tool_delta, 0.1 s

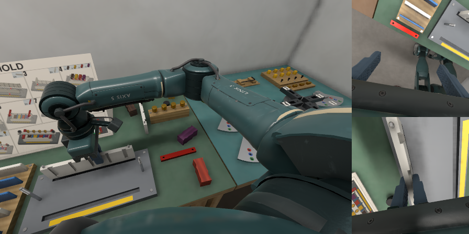R -225 394 239, 0 100 0, 30 0 -95, 11. L -420 226 5, 1 100 0, 85 -1 53, 110. Base. Camera 468, 0 69 72, 100 0 0

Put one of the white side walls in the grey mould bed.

R499500502500498500489 B500500500
